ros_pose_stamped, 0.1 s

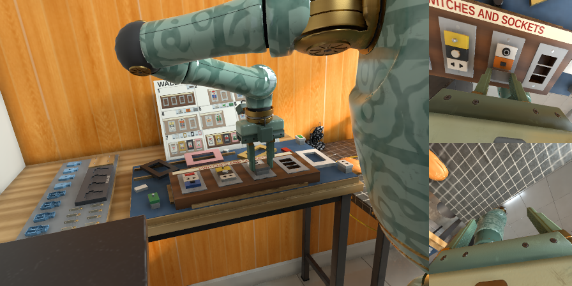R 465 -242 113, 0 0 -100, 0 -100 0, 110. L 279 339 78, 1 0 -100, 34 -94 0, 38. Base. Camera -437 348 408, 93 14 -34, 12 -99 -8
right_pose: {position: {x: 0.4653, y: -0.2417, z: 0.1133}, orientation: {x: 1.000, y: 0.001, z: 0.000, w: 0.001}}
right_gripper: {position: 0.1100}
left_pose: {position: {x: 0.2789, y: 0.3395, z: 0.0778}, orientation: {x: 0.985, y: 0.173, z: 0.004, w: 0.001}}
left_gripper: {position: 0.0377}
base: {forward: 0.0000, left: 0.0000, turn_left: 0.000}

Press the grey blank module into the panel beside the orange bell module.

right_pose: {position: {x: 0.4650, y: -0.2418, z: 0.1133}, orientation: {x: 1.000, y: 0.001, z: 0.000, w: 0.001}}
left_pose: {position: {x: 0.2792, y: 0.3395, z: 0.0735}, orientation: {x: 0.985, y: 0.173, z: 0.005, w: 0.001}}
left_gripper: {position: 0.0267}
base: {forward: 0.0002, left: 0.0002, turn_left: 0.000}
